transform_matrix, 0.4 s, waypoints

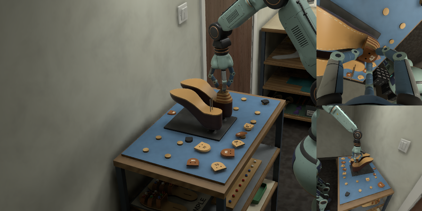R 462 -176 192, -4 0 -100, -100 -1 4, 36, tips 0 -25 146, 22 13 146, -23 14 146. Base. Camera -193 1382 1001, 48 -75 -47, -86 -50 -7
matrix: 0.012 -0.999 -0.039 0.462 -1.000 -0.012 -0.002 -0.176 0.001 0.039 -0.999 0.192; gripper: 0.036; thumb: 0.000 -0.025 0.146; index: 0.022 0.013 0.146; middle: -0.023 0.014 0.146
base: 0.000 0.000 0.000

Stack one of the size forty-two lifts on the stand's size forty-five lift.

matrix: 0.012 -0.999 -0.039 0.462 -1.000 -0.012 -0.002 -0.175 0.001 0.039 -0.999 0.188; gripper: 0.022; thumb: 0.000 -0.017 0.143; index: 0.011 0.006 0.141; middle: -0.011 0.006 0.141
